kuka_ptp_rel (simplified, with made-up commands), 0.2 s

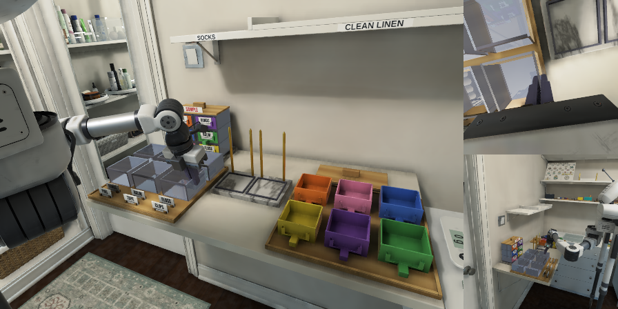R joints -71 87 86 133 103 88 118, 649 30 61, 26 0 -97, 0 -100 0, 4. Torso joints 654. Base. Camera 89 -408 456, 80 43 -42, 45 -89 -8

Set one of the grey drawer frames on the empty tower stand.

PTP_REL {A1 0.12, A2 0.29, A3 -0.57, A4 -0.04, A5 -0.59, A6 0.24, A7 -0.05}
GRIP(0.2)
